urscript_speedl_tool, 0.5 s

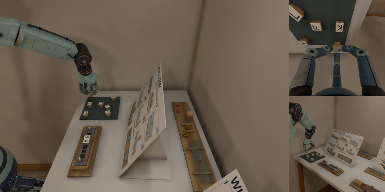R -281 536 804, -6 95 31, -89 -19 41, 19, tips 0 -19 147, 16 12 147, -10 6 144. Base. Camera 618, 1 58 82, 100 -1 0

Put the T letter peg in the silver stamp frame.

speedl(in_tool([0.091, -0.069, -0.074, 0.27, 0.18, 1.54]), a=5)
rq_move(248)
set_thumb([0.000, 0.000, 0.000])
set_index([0.002, -0.003, -0.001])
set_middle([0.000, 0.000, 0.000])
set_base([0.000, 0.000, 0.000])
